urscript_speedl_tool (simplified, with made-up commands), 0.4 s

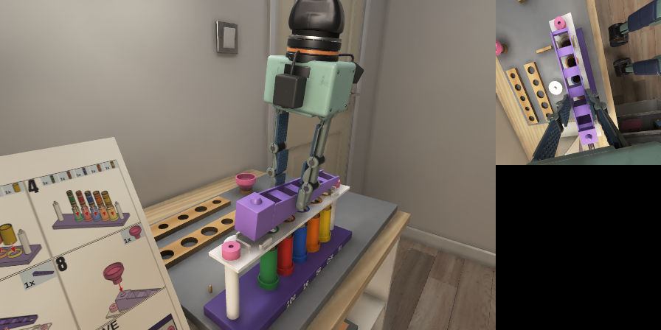R 63 165 387, -8 99 11, 74 13 -66, 35. Base. Camera 345, 0 32 95, 100 1 0

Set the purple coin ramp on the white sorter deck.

speedl(in_tool([-0.003, 0.004, 0.010, 0.00, 0.00, 0.00]), a=5)
rq_move(200)
set_base([0.000, 0.000, 0.000])
